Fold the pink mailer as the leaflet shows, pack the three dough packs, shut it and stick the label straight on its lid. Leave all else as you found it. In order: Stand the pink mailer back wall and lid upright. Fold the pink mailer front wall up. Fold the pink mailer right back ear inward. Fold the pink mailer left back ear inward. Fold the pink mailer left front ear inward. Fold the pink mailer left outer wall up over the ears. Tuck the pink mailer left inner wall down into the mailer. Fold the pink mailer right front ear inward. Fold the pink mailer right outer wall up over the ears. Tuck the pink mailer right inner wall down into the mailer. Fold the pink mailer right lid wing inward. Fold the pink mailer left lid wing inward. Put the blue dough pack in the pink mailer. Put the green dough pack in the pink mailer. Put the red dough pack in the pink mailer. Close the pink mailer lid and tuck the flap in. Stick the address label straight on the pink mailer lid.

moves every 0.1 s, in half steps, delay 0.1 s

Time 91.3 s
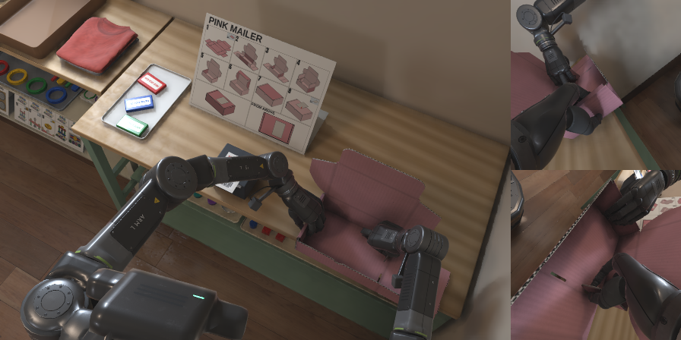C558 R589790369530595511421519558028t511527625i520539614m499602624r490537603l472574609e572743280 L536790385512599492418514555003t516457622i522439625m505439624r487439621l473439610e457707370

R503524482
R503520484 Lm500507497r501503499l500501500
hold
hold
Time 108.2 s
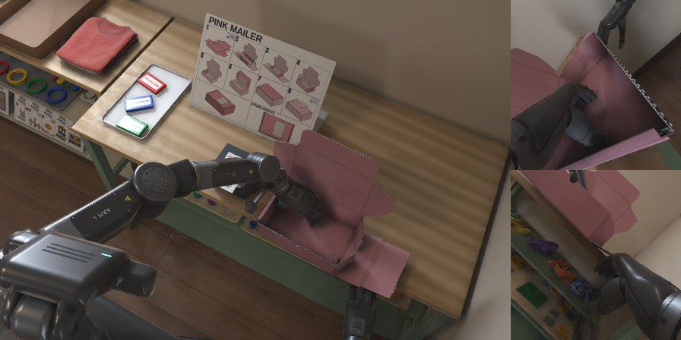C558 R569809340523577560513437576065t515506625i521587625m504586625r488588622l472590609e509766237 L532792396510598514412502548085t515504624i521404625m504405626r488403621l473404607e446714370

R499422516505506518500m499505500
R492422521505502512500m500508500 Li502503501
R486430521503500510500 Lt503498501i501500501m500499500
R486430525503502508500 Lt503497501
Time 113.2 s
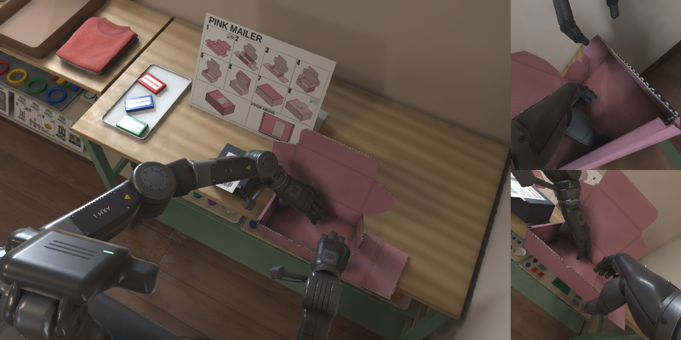C558 R543772356508597522531476592066t515506625i521587626m504588625r487588622l472590609e517767256 L533791397515598512413507548084t515503625i521404625m504404626r488403621l473404607e446714370

hold
R498498500
hold
R518496507498498502500t500504500i500496500m500494500r500494500l500494500 L494502496500500500500t500498500
R551494520491494509500t500510500i500490500m500489500r500489500l500488500 L491500491504500506500
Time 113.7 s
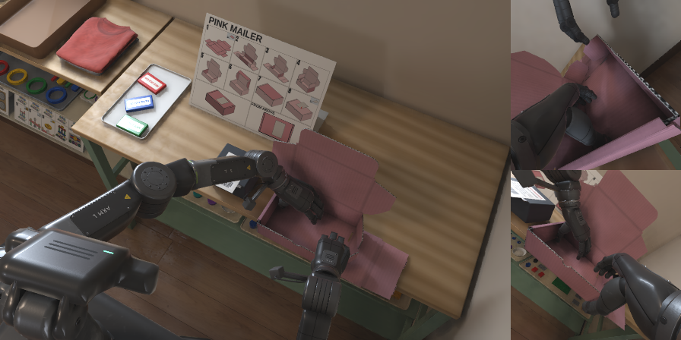C558 R543772356508597522531476592066t515506625i521587626m504588625r487588622l472590609e517767255 L533791397515598512413507548084t515503625i521404625m504404626r488403621l473404607e446714370

R580490530489492515500t500511500i500489500m500488500r500488500l500488500 L491502491505498508500e487494513
R590488533487492517500t500510500i500489500m500488500r500488500l500488500 L494508496
R588488531487492515500t500510500i500488500m500488500r500488500l500489500 L496514500t500501500
R588488533487490515500t500510500i500492500m500495500r500495500l500495500 L496522500
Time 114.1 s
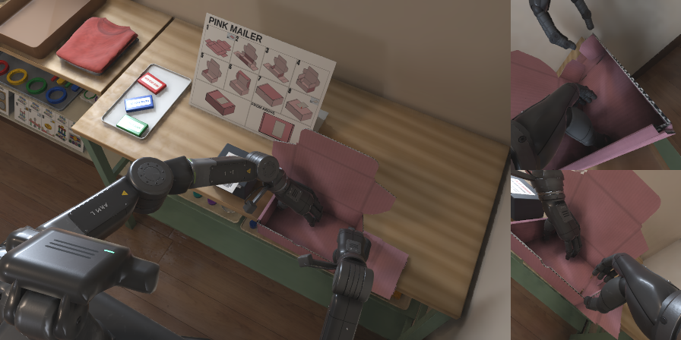C558 R557771361498599515528486595043t515517625i521576626m504574625r487574622l472575609e530762265 L532792396510598514412502547082t515501625i521404625m504404626r488403621l473404607e444713372

R588488533489490515500t500509500i500493500m500495500r500495500l500496500 L494524500t501500500
R588490535489492515500t500504499i500496499
R570508533491494513500t501513496i500490497m500493498 L492524501
R536536525t500503499i500498499m500499499
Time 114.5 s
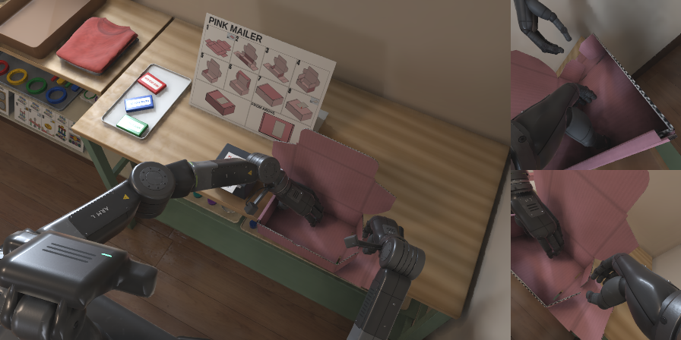C558 R575769367486599506522498597023t515528625i521566626m504566625r487566622l472568609e544751278 L532792396510598515412502547084t514503624i520404625m504404626r488403621l473404607e445714371

R511560517t500509498i500496499m500499499 Li501500500
R501568516500500498500t499495502i500504501m500502501 Lt502498501
R489554513506496498500t500500501i500501501m500500501
R467530510520492497500t499494502i500504501m500501501 Lt502497501
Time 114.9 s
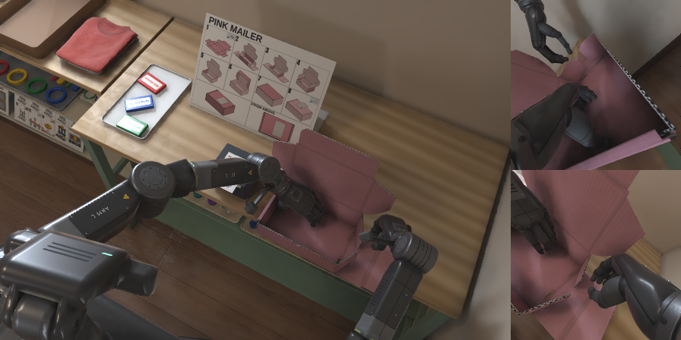C558 R580779371483598503521500598013t516535623i521561624m504564624r487565622l472567609e545749282 L532792396510598515412502547085t514503624i521404625m504404626r488403621l473404607e445714371

R452512504533488494500
R448506504537488493500e451546458 Lt502497500
R453504511537490493500t500499500
R457506517537494493500 Lt503497500i501501500
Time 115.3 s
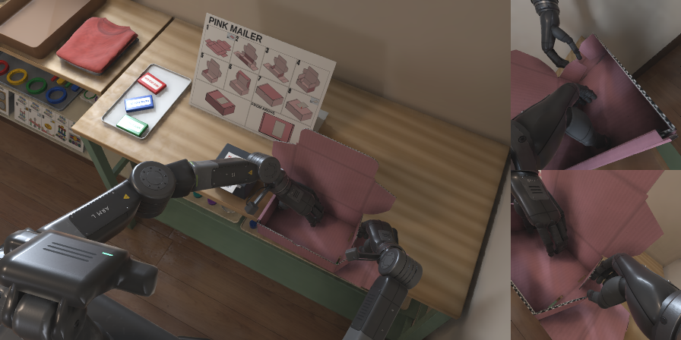C558 R572783372485597521513481597020t515529625i521565625m504565625r487565622l472567609e538756275 L532792396510598515412501547084t514503624i521404625m504404626r488403621l473404607e445714371

R460512525535498491500t503497500
R461514535535504489500 Lt503496501
R471508540533508488500t502497500
R481510539529508492500i501500501e476510496 Li500502501
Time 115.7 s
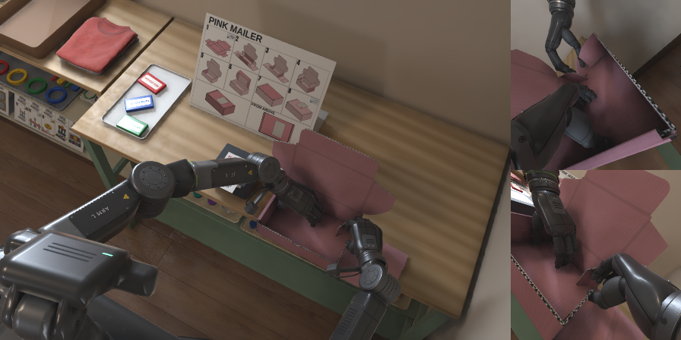C558 R564784378491589544510456590021t515529624i521565625m504565625r487565622l472567609e527762271 L532792396510598515412502547085t515503624i522403625m504404626r488403621l473404607e445714371

R490506529520506496500e498502494
Lt503496501
R500474498t500501500
R505432480i499500499
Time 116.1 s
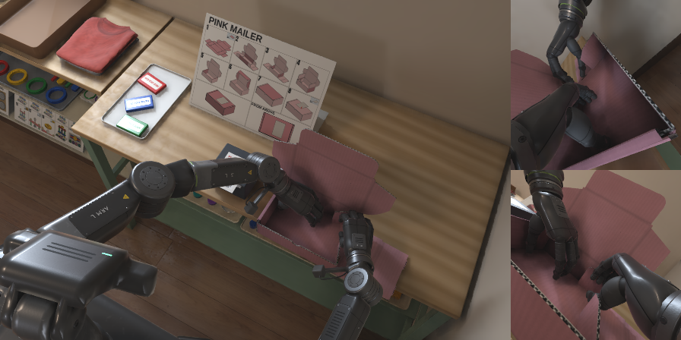C558 R561785384496582558511443581022t516527624i522565626m504564625r487565622l472567609e524763270 L532792396510598515412502547084t515503624i521403625m504404626r488403621l473404607e445714371

R511422467496492500500
R511454461488478499500t499501500 Lt504495502i499503501
R511484459482468497500
R509496461482464497500 Li500503500
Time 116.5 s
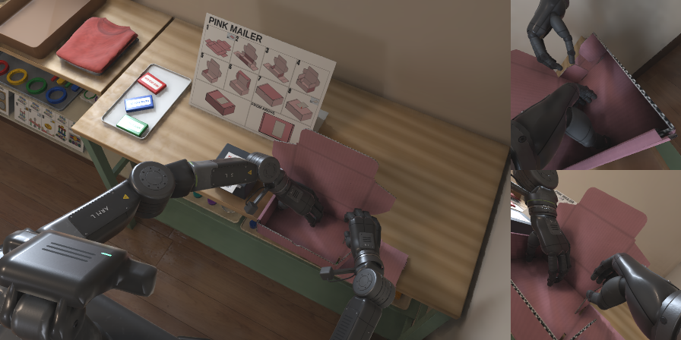C558 R563773377493584555506446584021t516528624i521565625m504565625r487565622l472567609e530762265 L532792396510598515412502547084t514503624i521403626m504404626r488403621l473404607e445714371

R507498460482462497500 Lt504495501
R509498461482464499500
R509496461480464497500
R507496460480464497500 Lt504494500
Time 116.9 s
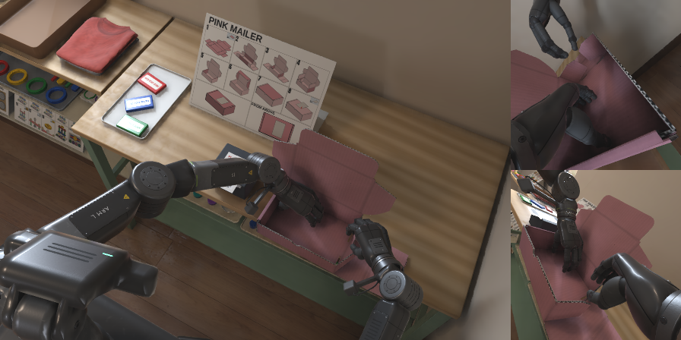C558 R564773368483590541482457588021t515529624i521565625m504565625r487565622l472567609e542755262 L532792396510598515412501547084t514503625i521404625m504404626r488403621l473404607e445714371

R507498462482464497500
R507498460482464499500 Lt505494500
R507498460480464499500
R507496460480464497500 Li500504501
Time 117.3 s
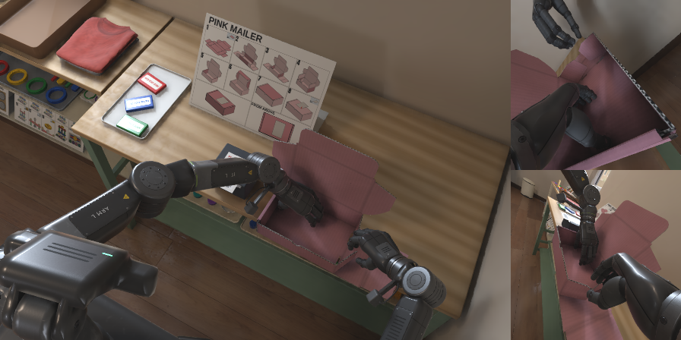C558 R566772358477594524459469585021t515529624i521565625m504565625r487565622l472567609e551749263 L532792396510598515412501547085t515503624i521403625m504404626r488403621l473404607e445714371

R507498462480464497500
R507498462482464497500 Li499504501
R502510470486472499500 Lt505493502i499505501
R499534484492486499500
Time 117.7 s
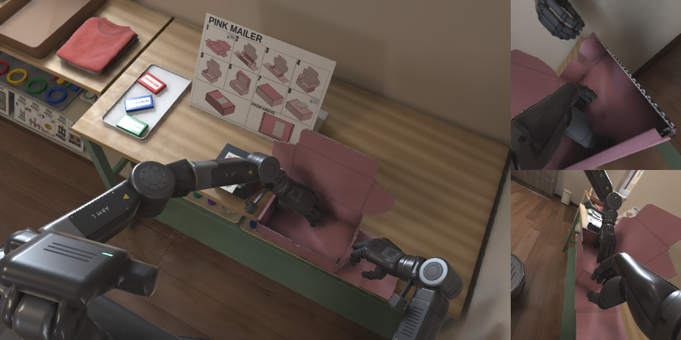C558 R567772349476597505437481575021t515529624i521565625m504565625r487565622l472567609e557742267 L532792396510598515412502547084t515503624i521403625m504404626r488403621l473404607e445714371

R496556498
R496562502
R493546516
R485522535 Li499505501
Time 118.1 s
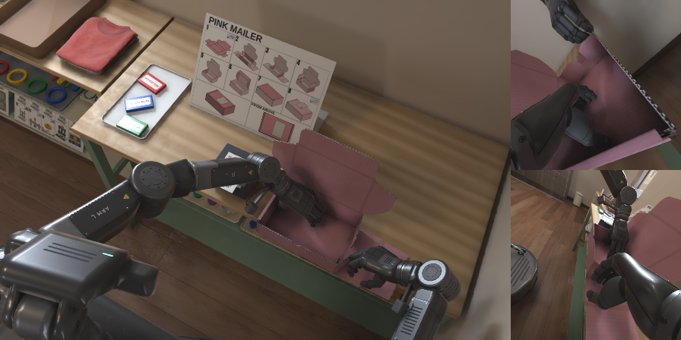C558 R567781346476597500432483572021t515529624i521565625m504565625r487565622l472567609e556743268 L532792396510598515412501547084t515503624i521404625m504404626r488403621l473404607e445714371

R480502555
R477496560
R478496558 Lt505492501
R474496552
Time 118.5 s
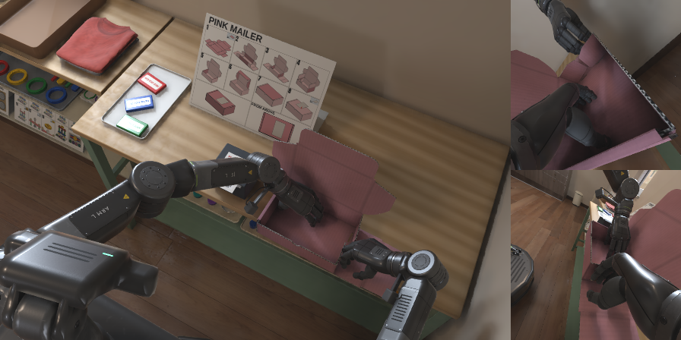C558 R563784355476597500432483572021t515529624i521565625m504565625r487565622l472567609e554743275 L532792396510598515412502547084t515503624i521404626m504404626r488403621l473404607e445714371

R467500540
R462502525i501501501 Li500506500
R459506513
R461508509
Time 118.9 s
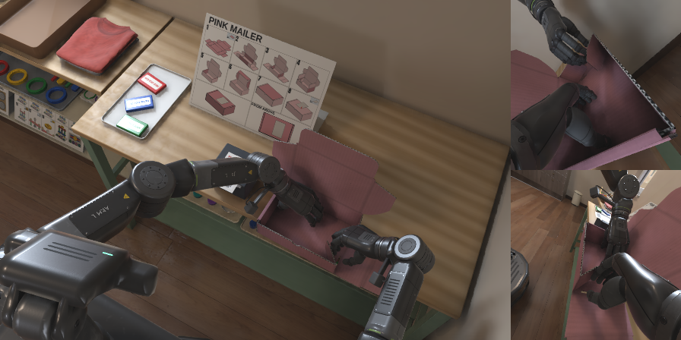C558 R557784363476597500432483572021t515529624i521564625m504565625r487565622l472567609e551743281 L532792396510598515412501547084t515503624i521403625m504404626r488403621l473404607e445714371

R471506506
R488500505 Lt506491501i500506501
R500472504i500501500
R508428503
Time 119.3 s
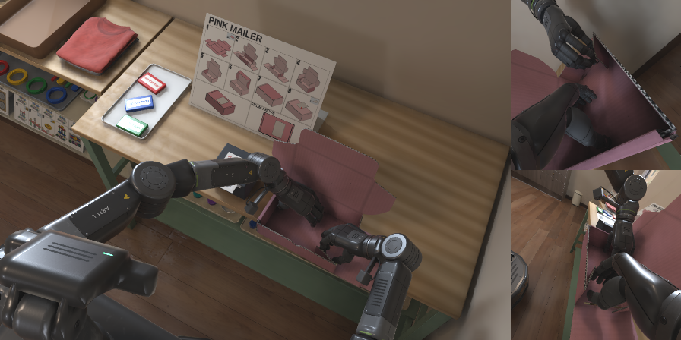C558 R551785364476597500433483572021t515529624i521564626m504565625r487565622l472567609e549746280 L532792396509598515412501547084t515503624i521403625m504404626r488403621l473404607e445714371

R510418503 Li499507502
R506452502
Lt505491502
Ri500499500
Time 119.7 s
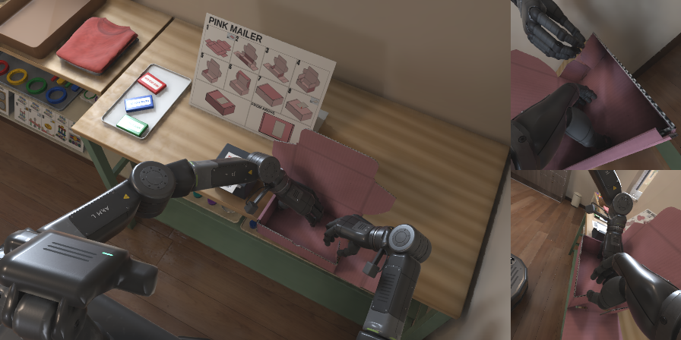C558 R553772364477597501433483572021t515529624i521565626m504565625r487565622l472567609e552743281 L532792396510598515412502547084t515503624i521403625m504404626r488403621l473404607e445714371

hold
hold
Li500507501
R500502504
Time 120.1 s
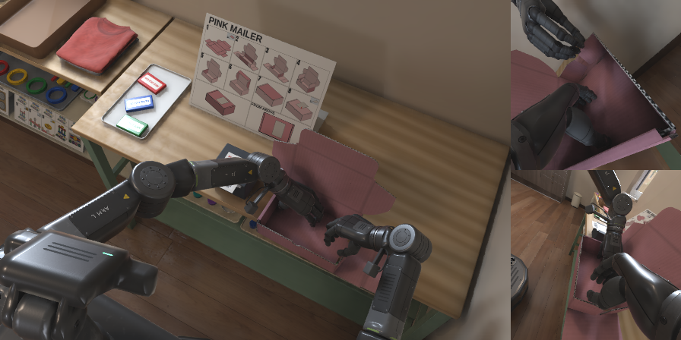C558 R553772364476597500433483572021t515529624i521564626m504565625r487565622l472567609e552743281 L532792396510598515412502547084t515503625i521404626m504404626r488403621l473404607e445714371

Lt506490501
hold
hold
R510504475506512498500t500494500i500506500m500506500r500506500l500506500 L492524499500500502500i499508500
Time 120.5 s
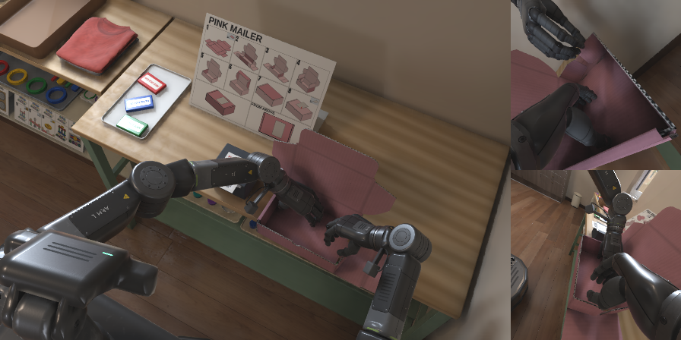C558 R553773364476597500433483572021t515529624i521564626m504565625r487565622l472567609e552743281 L532792396510598515412502547084t515503624i521404626m504404626r488403621l473404607e445714371

R520508447514526499500t500489500i500512500m500511500r500510500l500511500 L494522500502500504500t505490501e505518488
R525510428518532499500t500484500i500516500m500515500r500514500l500515500
R523508428518532499500t500483500i500517500m500516500r500516500l501514500
R521510429518532499500m500512500r500512500l501508500e468530391
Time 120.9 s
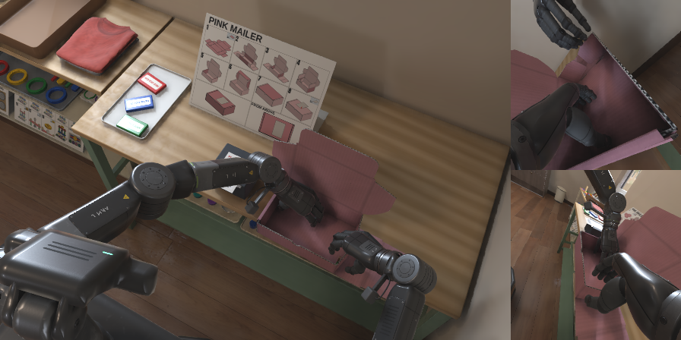C558 R557774354478597514445476580047t515516624i521578626m504578625r487578622l472581610e551748266 L532792396509598515412500548083t516502625i521403625m504404626r488403621l473404607e445715370

R521510431518532499500e459526399
R521510433516530499500m500502500l500502500
R523512434516530497500 Li500509502
R521516437516530497500l500502500
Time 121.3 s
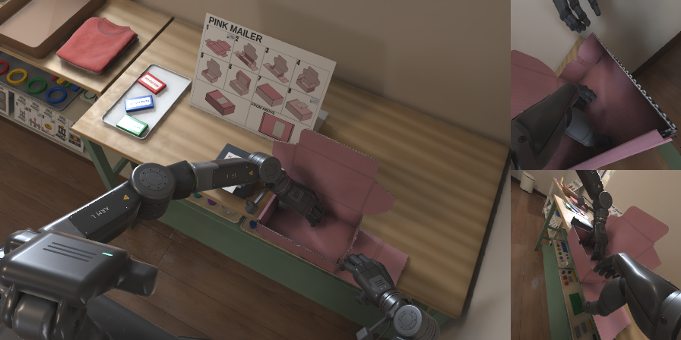C558 R562776340484594530464466587065t515507624i521587626m504587625r487587622l473588609e544753244 L532792396509598516412500548083t516502624i520404625m504404626r488403621l473404607e446715370

R516524445518532497500 Lt504492501
R506548468518530495500
R497574490517530493500
R492590503517530491500 L494522502502500504500
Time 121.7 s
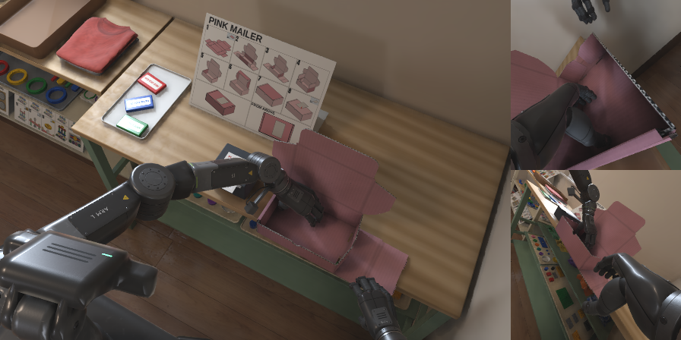C558 R565783331495589545482454587065t515507624i521587626m504587625r487587622l473588610e530757230 L532792396509598515412501548083t515501625i520404625m504404626r488403621l473404607e445715370

R492590505517530489500 Lt504493501
R490590505517530489500 Li501510501
R490590505517530491500e414524526 Lt503494500
R489590507517530491500e428518529
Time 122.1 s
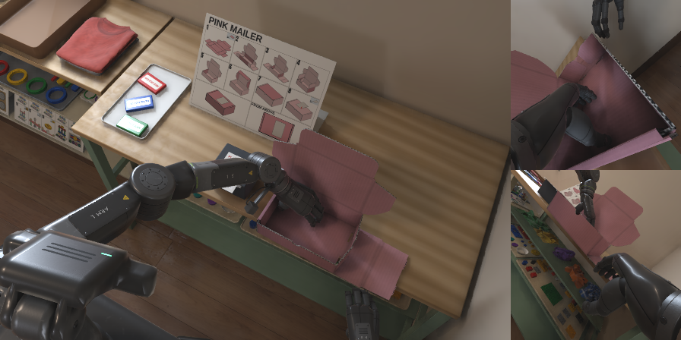C558 R564801332511582556498444583065t515507624i521587626m504587625r487587622l473588610e510764231 L532792396509598516412501548082t516501625i520404625m504404626r488403621l473404607e446715370

R493584510515528491500e443514534
R504554522509520493500e484508531 Lt502495501
R519522540e526504524
R528502548e551500520
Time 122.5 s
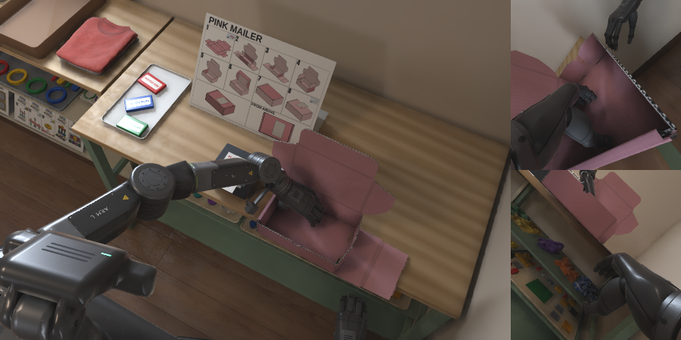C558 R564815335525576560508437577065t515507624i521587626m504587625r487587622l473588610e499767238 L532792396509598516412501548082t516501624i520404625m504404626r488403621l473404607e446715370

R527496546e547500522
R518482529500500502500 Li502509502
R509468511500500504500 Lt501496501
R506460500500502506500
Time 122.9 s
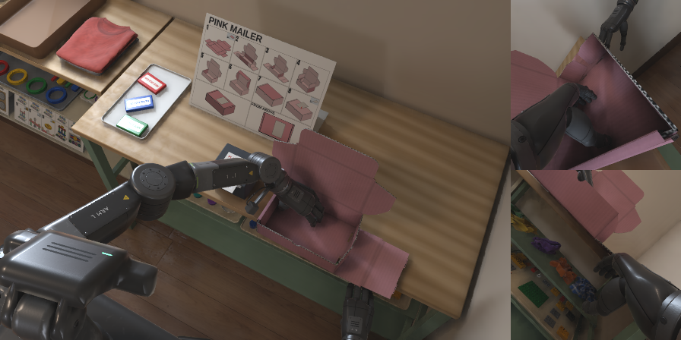C558 R568813342524576560509437577065t515507624i521587626m504587625r487587622l473588610e508767241 L532792396509598515412501548082t516501624i521404626m504404626r488403621l473404607e446715370

R506456500499502508500
R504460502499504510500m500501500 L492522501502500504500
R502464504499504510500 Lt500497500
R502476506501504508500m500502500 Li501508501
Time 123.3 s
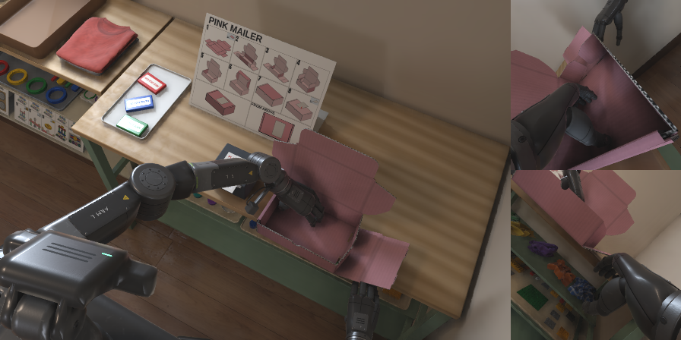C558 R569805342521578559514438577065t515507624i521587626m504586625r487587622l473588610e514764234 L533792396509598515412501547082t516501625i521405626m504404626r488403621l473404607e445715370

hold
hold
Lt500497501
Rm500502499 Lt500498501
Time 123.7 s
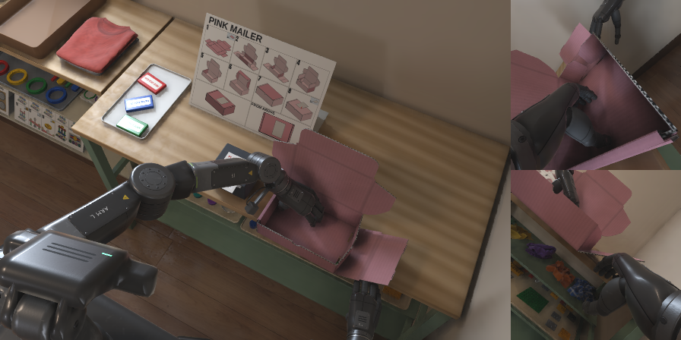C558 R569803342520578559517438576065t515507624i521587626m504586626r487587622l473588610e517763232 L532792396510598515412501547082t516501624i521405626m504404626r488403621l473404607e445715370

R500496502498500502500 Lt499498500i501508500
R502490504 Li501507500
R502486504500500504500m500502500e523490488
R500488504500502504500 Li502507501
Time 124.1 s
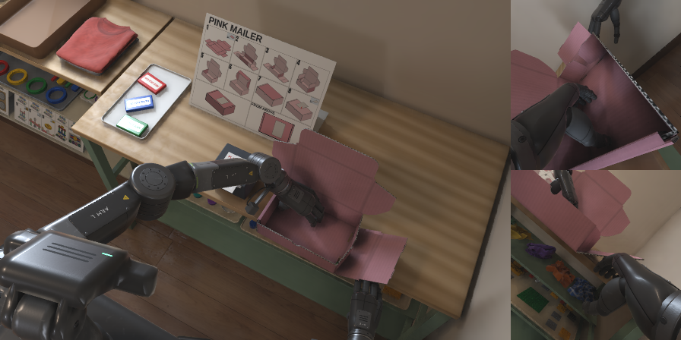C558 R570802342519579559518438577065t515507624i521587626m504587625r487587622l473588610e518762231 L533792396509598515412501547082t515502624i521405625m504404626r488403621l473404607e445715370

R502488504500502504500
R500486504500502504500m500499500 Lt499498501
R502486506500502504500i499502499
R498488506500500504500
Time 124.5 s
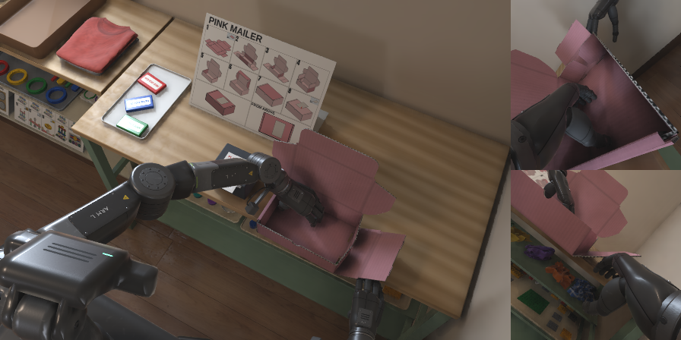C558 R570799342517579559521439576065t515507624i521586626m504588625r487587622l473588610e522760229 L533792396509598515412501547082t515502625i521405625m504404626r488403621l473404607e445715370

R498486506 Lt499499500i502506501
R498486506e508494495
R500488506500500502500i501503500 Li502506502
R498488506
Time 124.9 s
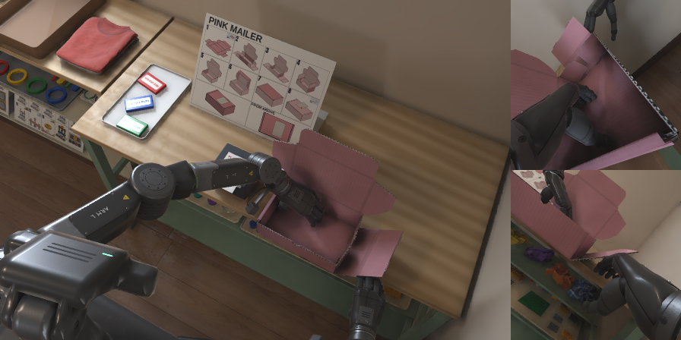C558 R569797343516579559521439576065t515507624i520586625m504588625r487587622l473588610e524760229 L533792396509598515412501547082t515501625i521405625m504404626r488403621l473404607e445715370

R498488506
R498488506 Lt499500500
R500488506500500502500
R500488506 Li501506501
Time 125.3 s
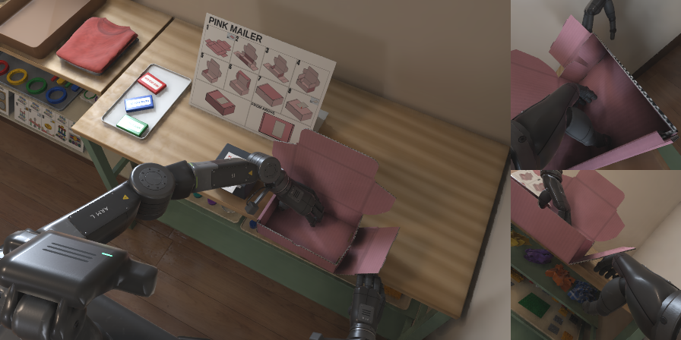C558 R569794344515579559522439576066t515507624i521588625m504588625r487587622l473588610e523760229 L532792396509598515412501547082t515501625i521405626m504404626r488403621l473404607e445715370

R498488506 Lt498501500
R498488506500500502500
R498488506i500501500 Lt498501499i501505500
R498488506
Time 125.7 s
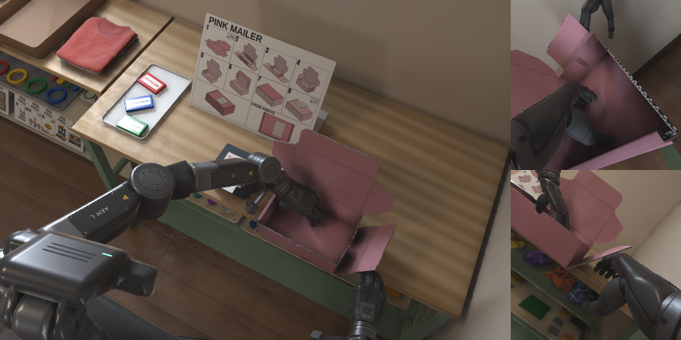C558 R569792344514579559523439576066t515507624i521588625m504588625r487587622l473588610e522760229 L533792396509598515412501547082t515501625i521405626m504404626r488403621l473404607e445715370

R498488506
R498486506500500502500i501500500 Li502505501
R498488506 Lt500501500
R500488506 Li502505501
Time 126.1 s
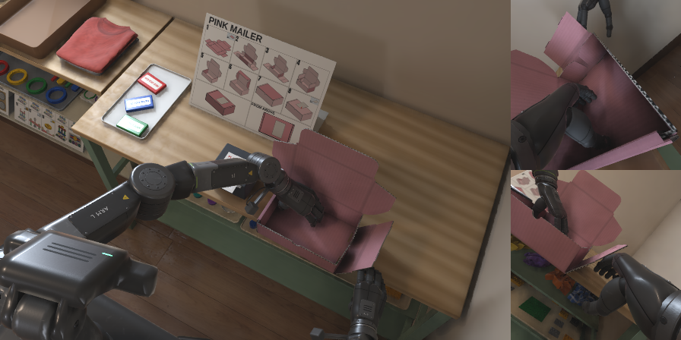C558 R568789345513579560524439576066t515507624i521588625m504588625r487587622l473588610e521761230 L532792396510598515412501547083t514502624i521404625m504404626r488403621l473404607e445715370

R500488506 L492522501
R498488504500500500500i500500499
R498494504
Lt500501501
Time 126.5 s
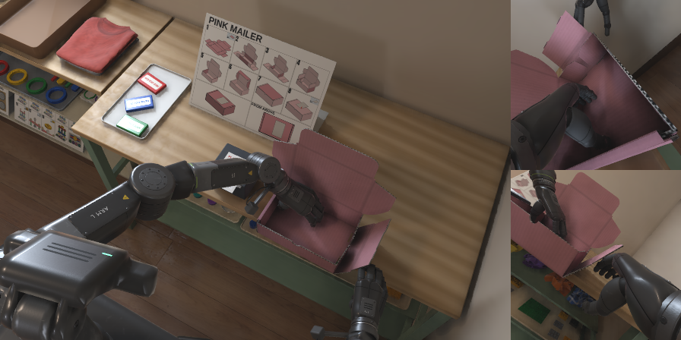C558 R568787345513579560524439576066t515507624i521587625m504588625r487587622l473588610e520762231 L532792396510598515412502547083t514502624i521404625m504404626r488403621l473404607e445715370

Ri500500501
R500500502500500500500 Li501504501
Lt501500500
hold
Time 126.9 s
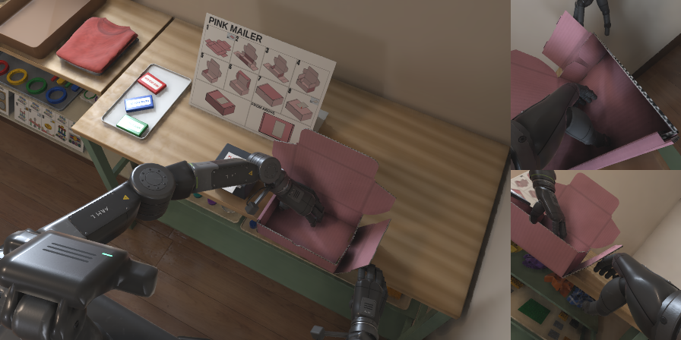C558 R568787345513579560524439575066t515507624i521587626m504588625r487587622l473588610e520762231 L533792396509598515412501547083t514502625i521405625m504404626r488403621l473404607e445715370

R498498506
R489486513500502500500
R480472521500506500500 Lt501501499
R476462522498508500500
R476462522498508500500i500501499 Lt502501500
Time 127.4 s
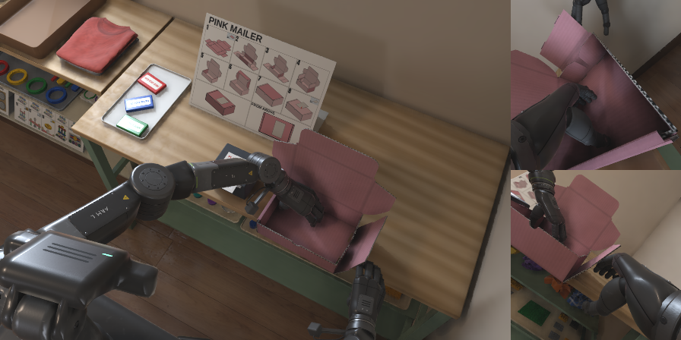C558 R566784347514579560525439575065t515507624i521586626m504588625r487587622l473588610e516764234 L532792396510598515412501547083t514502625i521404625m504404626r488403621l473404607e445715370

R478462522500506500500e463514533 Lt502501500
R478464522500506500500e476510524
R476464522498506500500i500501500e482508523 Li502504501
R474466524500508500500e480506523
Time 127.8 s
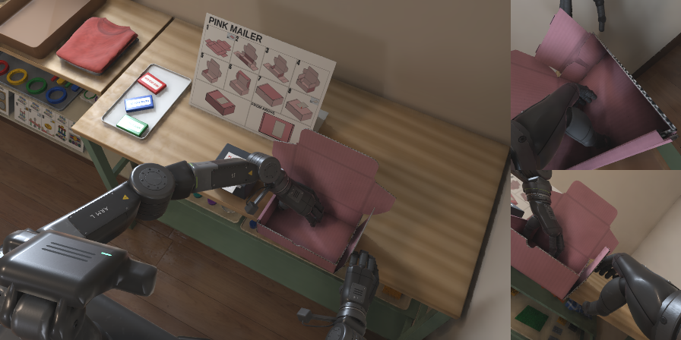C558 R562777351517579559529439574065t515507624i521587625m504588625r487587622l473588610e507767240 L532792396510598515412501547083t514502624i521404625m504404626r488403621l473404607e445715370

R474478528509508493500e473504514
R470492532517506485500e474502502 Lt502502500
R466506532513494481500e509496483
R468510530507480482500e558488470
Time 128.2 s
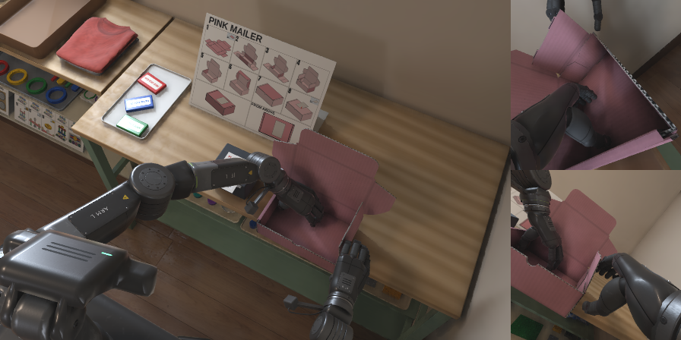C558 R556772356523575562530434569065t515507624i520587625m504588625r487587622l473588610e502768243 L532792396510598515412501547083t515502624i521404625m504404626r488403621l473404607e445715370

R478514522497468486500e601478465 Li501504501
R487516519489466491500i502501501e622468473
R493516516478470496500i502500501e611466490
R495518516470474498500e588470509
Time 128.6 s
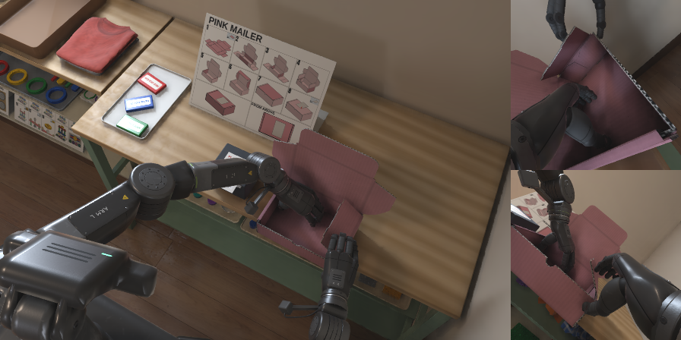C558 R551774360520572566511431572068t515505624i520588625m504588625r487587622l473588610e518764238 L532792396510598515412501547083t515502624i521404626m504404626r488403621l473404607e445715371

R497518516466480501500t500502500e562480527
R499518516466486501500t500505500m500499500r500496500l499498500e548486534
R501514510476494502500t500509500i500497500m500498500l499497500 Lt503501500
Rl499498499
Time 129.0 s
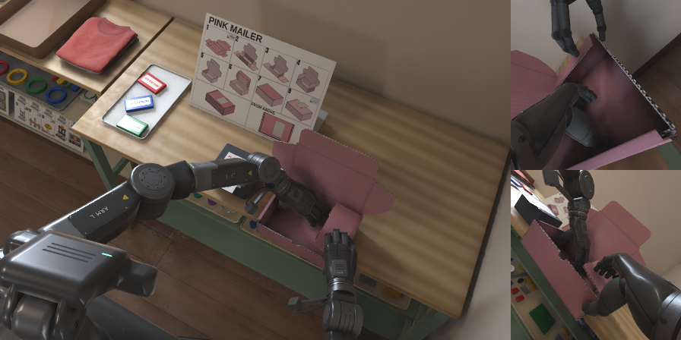C558 R550778362511585551499449586067t515506624i521588626m504587625r487586622l473587610e532760242 L532792396510598515412501547083t515503624i521404626m504404626r488403621l473404607e445715370

Rt500508500i500497500m500498500r500498500l499500499
Rt500505500i500498500
R502502504500496500500t499503500i500499500m500499500
R504502498498484502500t499502500 Li502504500
